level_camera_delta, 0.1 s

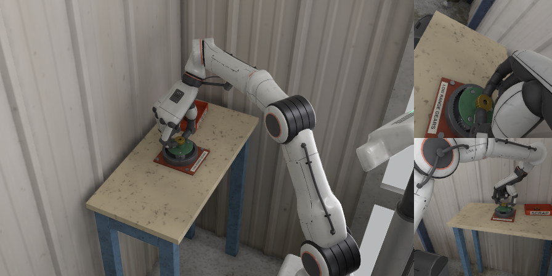R -63 1081 1246, 1 100 0, -69 1 -73, 10, tips 24 44 154, 25 88 155, 9 61 94, -14 58 84, -30 58 76. Camera 1880, 1 65 76, 100 -2 0

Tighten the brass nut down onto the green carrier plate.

R500499501501544500490t503521490i503481491m500500497r499501497l500501498
